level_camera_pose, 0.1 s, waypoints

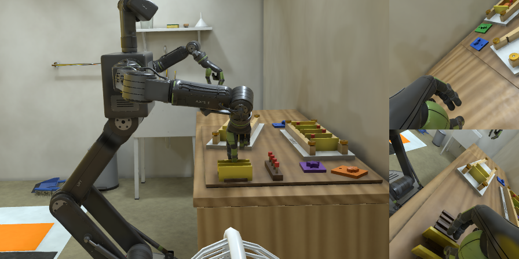R 111 382 1351, 0 100 -1, -1 1 100, 17, tips 15 30 125, 24 63 125, 7 63 126, -10 40 66, -22 39 59. L 93 261 2266, 0 100 0, -100 0 10, 16, tips 15 -31 124, 24 -62 125, 6 -62 125, -10 -40 66, -21 -39 59. Base. Camera 445, -1 21 98, 100 3 0
R528595588500600499499501600017t500500500i500500500m500500500r500500500l500500500 L523565817500600500400500510016t500500500i500500500m500500500r500500500l500500500 B500500500

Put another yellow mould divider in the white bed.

R528597588500600499500501600017r500501500l500500499 Lt501499500m500500501r500500499
